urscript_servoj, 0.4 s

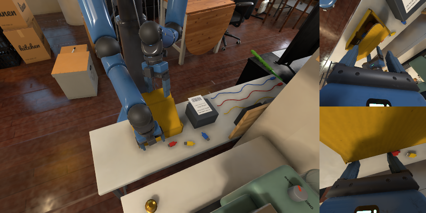R joints -5 26 59 11 -84 4, 585 -127 51, 0 19 -98, 0 98 19, 80. L joints -42 11 109 -14 -105 -22, 452 -53 212, 34 0 -94, 81 51 29, 80. Torso joints 778. Base. Camera 884 -230 683, -58 25 -77, 38 93 2
servoj([-0.0901, 0.4578, 1.0298, 0.1916, -1.4723, 0.0692]) # right
rq_move(38) # right
servoj([-0.7376, 0.1961, 1.9047, -0.2406, -1.8322, -0.3913]) # left
rq_move(38) # left
set_torso([0.778])
set_base([0.000, 0.000, 0.0000])

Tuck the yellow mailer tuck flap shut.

servoj([-0.0992, 0.4500, 1.0390, 0.1957, -1.4736, 0.0773]) # right
servoj([-0.8120, 0.0884, 1.9181, -0.3451, -1.6543, -0.3205]) # left
set_base([0.000, 0.000, 0.0002])
